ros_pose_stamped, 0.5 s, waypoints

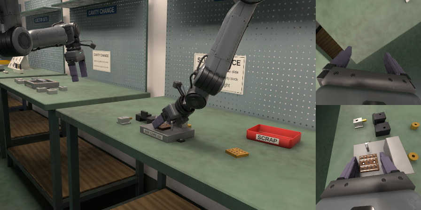R 206 -276 48, 50 61 -61, 78 -62 1, 66. L 426 164 179, 11 -13 -98, -99 -6 -10, 94. Base. Camera -834 -458 336, 96 19 -20, 20 -98 2
right_pose: {position: {x: 0.2063, y: -0.2760, z: 0.0484}, orientation: {x: -0.809, y: -0.391, z: -0.398, w: 0.187}}
right_gripper: {position: 0.0658}
left_pose: {position: {x: 0.4262, y: 0.1637, z: 0.1795}, orientation: {x: 0.723, y: -0.686, z: 0.086, w: 0.012}}
left_gripper: {position: 0.0940}
base: {forward: 0.0000, left: 0.0000, turn_left: 0.000}

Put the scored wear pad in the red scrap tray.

right_pose: {position: {x: 0.2061, y: -0.2756, z: 0.0484}, orientation: {x: -0.809, y: -0.389, z: -0.398, w: 0.186}}
right_gripper: {position: 0.0207}
base: {forward: -0.0001, left: 0.0000, turn_left: 0.000}
